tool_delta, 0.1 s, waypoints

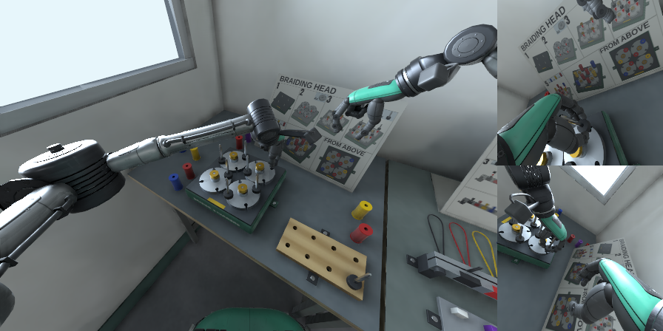R 266 249 377, 0 100 -1, -70 1 72, 37, tips 15 21 124, 24 73 125, 6 73 125, -10 40 66, -21 39 59. L 79 365 387, 0 100 -1, -35 -1 -94, 19, tips 15 -30 124, 24 -65 125, 7 -64 125, -10 -42 56, -22 -42 51. Base. Head 1 36. Camera 468, 0 71 71, 100 0 0

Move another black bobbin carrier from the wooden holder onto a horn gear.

R500500500500500500501t500500500m500500500r500500500l500500500 L497498502500499499485t502476491i497513496m499512495r500500500l501501500 B500500500 E501500
